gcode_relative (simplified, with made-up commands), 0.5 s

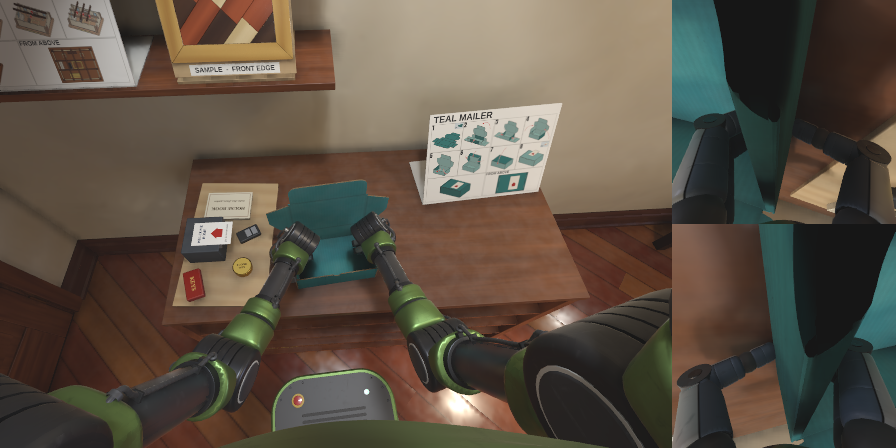R 538 -148 4, 21 23 -95, -12 97 21, 3, tips 0 -14 125, 12 6 129, -12 5 129. L 526 68 7, 25 -20 -95, -2 98 -21, 3, tips 0 14 124, 12 -6 128, -12 -6 129. Base. Camera 99 4 960, 49 -6 -87, -11 -99 1

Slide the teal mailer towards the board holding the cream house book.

T1 G91 G1 X0.1 Y-2.9 Z-0.6 A0.2 B0.0 C0.0 S0.0
T2 G91 G1 X0.6 Y-2.7 Z0.3 A0.2 B-0.2 C-0.1 S0.0
T2 M100 (thumb) 0.0 -0.7 -1.7
T2 M100 (index) 0.0 -1.1 1.2
M100 (base) 0.3 -0.7 0.0
